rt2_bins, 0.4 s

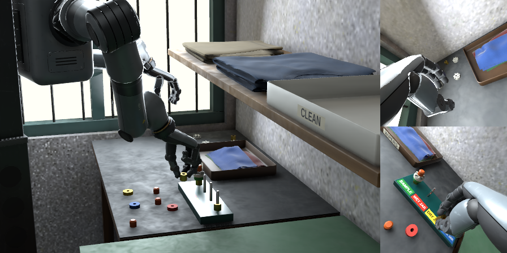R 296 -299 114, 0 0 -100, 100 -2 0, 9, tips 17 34 123, 24 57 124, 6 62 125, -13 42 57. L 533 211 189, 4 -1 -100, -100 8 -4, 35, tips 17 -21 124, 26 -72 125, 6 -73 124, -15 -73 121. Base. Camera -443 -1588 633, 49 83 -26, 86 -51 -1

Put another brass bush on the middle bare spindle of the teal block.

0 163 121 130 128 128 128 255 128 128 128 128 128 128 128 128 128 128 128 128 128 128 128 128 128 128 161 128 128 128 128 128 128 128 128 128 128 128 128 128 128 128
